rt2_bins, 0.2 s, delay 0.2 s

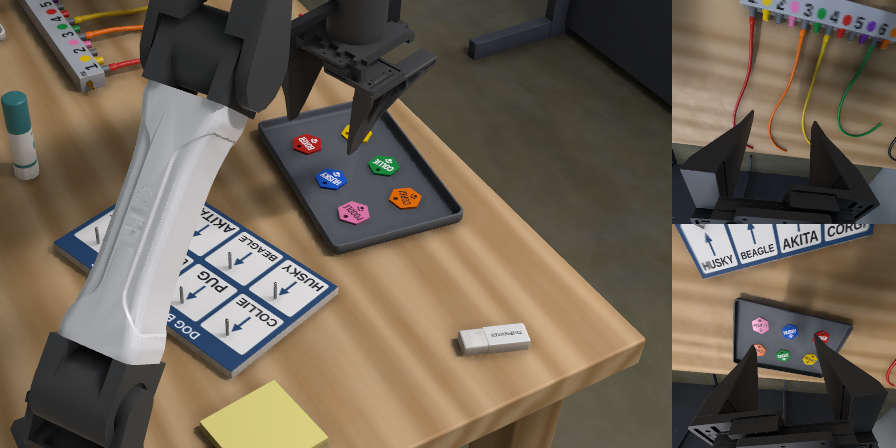R 396 -69 912, 0 0 -100, -32 95 0, 75. L 397 295 928, -7 1 -100, 2 100 1, 75. Camera -58 -821 1571, 40 63 -67, 86 -50 4

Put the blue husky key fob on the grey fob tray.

0 128 128 128 128 128 128 1 128 128 128 128 128 128 0
